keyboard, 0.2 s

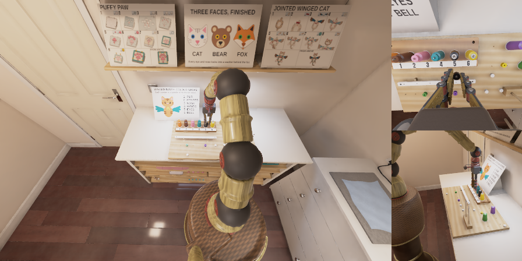R 94 790 683, 0 100 -1, 100 0 -1, 17. Base. Camera 1812, 0 80 60, 100 0 0

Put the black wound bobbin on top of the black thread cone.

> a2 r9 w28 x17
